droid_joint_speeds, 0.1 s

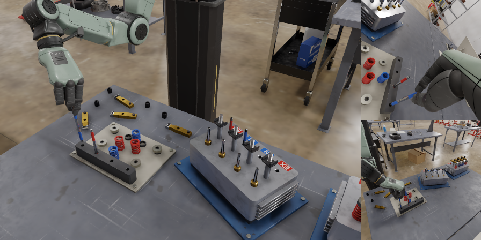R joints 9 26 95 36 -98 -64, 664 38 190, 15 -2 -99, 42 91 5, 0, tips 19 45 149, 22 67 151, 8 52 78, -13 50 70. Torso joints 758. Base. Camera 1146 661 703, -69 -40 -61, -50 87 -1

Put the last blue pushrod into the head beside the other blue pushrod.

[-0.07, 0.20, 0.33, 0.04, -0.39, 0.36, 1.00, 0.000, 0.000, 0.000, 0.000, -0.009, 0.001, 0.000, 0.000, 0.000, 0.000, 0.000, 0.000, 0.000, 0.000, 0.000, 0.00]
